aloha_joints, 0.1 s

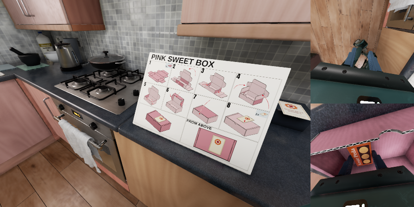R joints 107 145 -72 74 -102 94 -29, -93 -752 28, 24 -25 -94, 72 69 0, 55. L joints 114 81 -77 133 -60 113 -81, 264 307 134, 0 0 -100, 64 -77 0, 36. Torso joints 318. Base. Camera 117 -17 356, 82 -16 -55, -19 -98 0
[1.996, 1.414, -1.348, 2.328, -1.046, 1.975, -1.415, 0.32, 1.871, 2.537, -1.254, 1.299, -1.782, 1.647, -0.504, 0.50, 0.318, 0.000, 0.000, 0.000]

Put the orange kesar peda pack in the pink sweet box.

[1.995, 1.413, -1.348, 2.328, -1.046, 1.974, -1.414, 0.32, 1.882, 2.543, -1.271, 1.302, -1.788, 1.633, -0.505, 0.64, 0.318, 0.000, 0.000, 0.000]
